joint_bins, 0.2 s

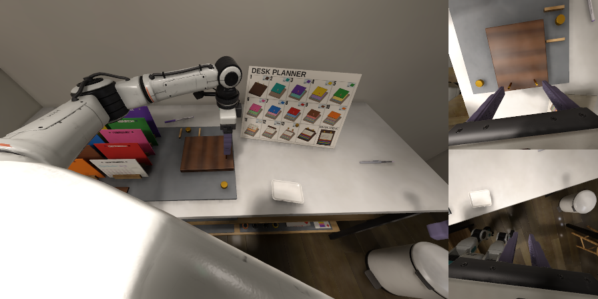R joints 118 74 -104 124 -76 97 -130, 350 -320 1031, 0 0 -100, 0 -100 0, 30. L joints 74 36 -75 89 77 -95 -13, 508 187 896, 0 0 -100, 89 45 0, 104. Torso joints 380. Base. Head 24 52. Camera 139 31 1342, 57 25 -78, 41 -91 0

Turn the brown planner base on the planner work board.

128 128 128 128 128 128 128 60 121 127 125 125 123 135 126 207 128 128 128 128 128 128
